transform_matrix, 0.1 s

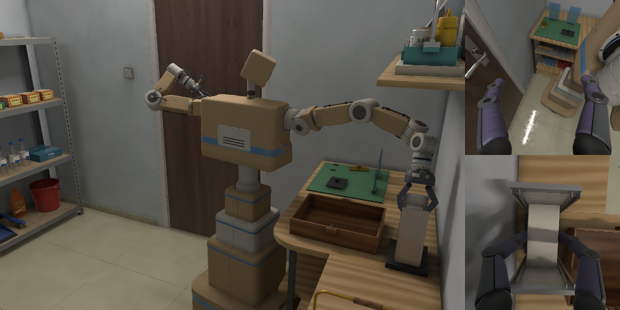R -192 -811 962, -39 -8 -92, -19 98 0, 46, tips 0 -31 146, 0 32 146. L 165 365 1157, 36 -72 -60, -86 -50 7, 126, tips 0 75 146, 0 -74 147. Base. Camera -1440 -989 1554, 75 57 -33, 60 -80 -1
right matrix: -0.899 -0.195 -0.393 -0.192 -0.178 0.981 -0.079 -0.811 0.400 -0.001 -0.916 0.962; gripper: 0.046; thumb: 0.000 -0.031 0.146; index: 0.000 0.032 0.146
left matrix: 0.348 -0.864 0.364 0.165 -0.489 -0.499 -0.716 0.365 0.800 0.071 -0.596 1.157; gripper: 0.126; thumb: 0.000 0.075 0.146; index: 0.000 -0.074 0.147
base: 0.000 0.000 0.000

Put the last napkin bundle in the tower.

right matrix: -0.899 -0.195 -0.392 -0.192 -0.178 0.981 -0.079 -0.811 0.400 -0.001 -0.917 0.960; gripper: 0.032; thumb: 0.000 -0.023 0.144; index: 0.000 0.019 0.143
left matrix: 0.349 -0.864 0.363 0.166 -0.489 -0.499 -0.715 0.365 0.799 0.072 -0.597 1.157
